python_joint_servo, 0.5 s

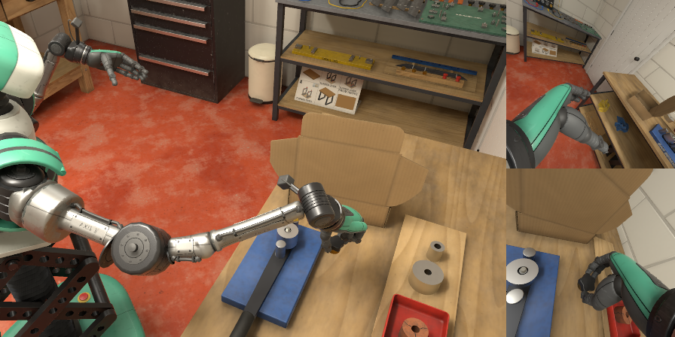R joints 81 58 -39 48 75 -75 -27, 619 -560 131, 0 -1 -100, 99 14 0, 32, tips 15 24 124, 24 72 125, 7 71 125, -10 41 57, -22 41 52. L joints 10 37 30 144 70 -82 77, 427 217 222, 28 -85 -45, -91 -38 14, 96, tips 15 12 123, 21 -106 124, 4 -106 125, -13 -107 122, -28 -104 102. Torso joints 207. Base. Camera 123 -1014 891, 40 65 -65, 86 -51 1
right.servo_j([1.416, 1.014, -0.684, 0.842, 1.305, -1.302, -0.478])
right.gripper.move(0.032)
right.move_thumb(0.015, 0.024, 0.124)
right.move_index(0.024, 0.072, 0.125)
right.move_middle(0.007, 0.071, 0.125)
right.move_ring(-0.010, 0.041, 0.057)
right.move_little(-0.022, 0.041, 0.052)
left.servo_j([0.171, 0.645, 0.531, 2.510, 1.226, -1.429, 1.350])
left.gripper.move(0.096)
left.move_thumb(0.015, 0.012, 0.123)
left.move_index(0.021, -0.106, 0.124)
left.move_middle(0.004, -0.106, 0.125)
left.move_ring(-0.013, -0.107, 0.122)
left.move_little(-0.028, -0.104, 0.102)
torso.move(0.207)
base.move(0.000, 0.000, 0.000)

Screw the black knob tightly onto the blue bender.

right.servo_j([1.422, 0.966, -0.628, 0.835, 1.492, -1.563, -0.950])
right.gripper.move(0.017)
right.move_thumb(0.016, 0.039, 0.120)
right.move_index(0.023, 0.062, 0.123)
right.move_middle(0.006, 0.064, 0.123)
right.move_ring(-0.010, 0.042, 0.056)
right.move_little(-0.021, 0.041, 0.052)
